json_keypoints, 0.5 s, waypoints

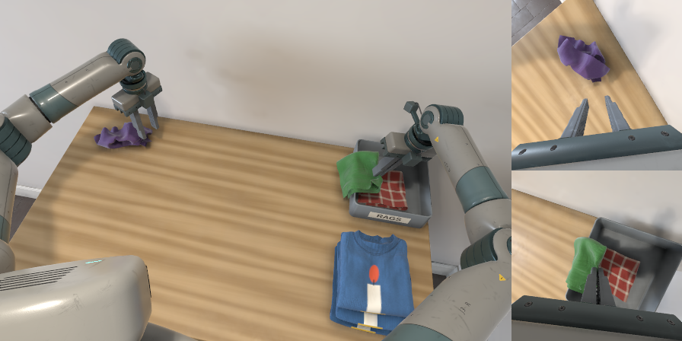R 751 -344 92, 8 27 -96, 31 -92 -23, 3. L 708 332 104, 0 0 -100, 92 -38 0, 40. Base. Camera 55 -149 961, 57 13 -81, 26 -97 2
{"right": {"points": [741.8, -376.6, 207.2, 747.6, -333.7, 94.7, 754.9, -355.1, 89.3]}, "left": {"points": [708.4, 332.3, 223.9, 735.9, 320.8, 103.8, 680.6, 343.7, 103.9]}, "base": [0.0, 0.0, 0.000]}

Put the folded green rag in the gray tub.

{"right": {"points": [745.7, -432.6, 175.5, 751.2, -378.5, 68.1, 757.6, -396.2, 61.4]}, "left": {"points": [708.5, 332.7, 223.7, 736.0, 321.0, 103.7, 680.6, 343.9, 103.7]}}
